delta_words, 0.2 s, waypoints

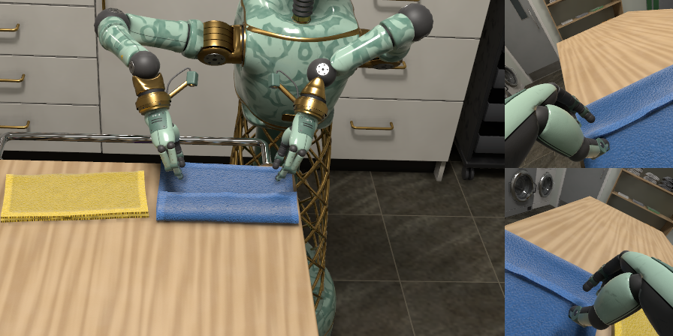R -67 953 1251, 38 92 -7, -2 -6 -100, 14, tips 12 20 104, 12 58 105, 6 36 62. L 117 952 1261, -41 91 -10, -12 6 99, 16, tips 12 -20 104, 13 -59 105, 5 -37 62. Camera 1869, 4 60 80, 100 -7 0

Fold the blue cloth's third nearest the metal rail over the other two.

R up 1 away 26 tipaway 2 ccw 3 tipleft 7 open 1t500500500i499501499m500500500 L left 2 up 1 away 26 tipaway 2 cw 3 open 1t500500500i500500500m500500500
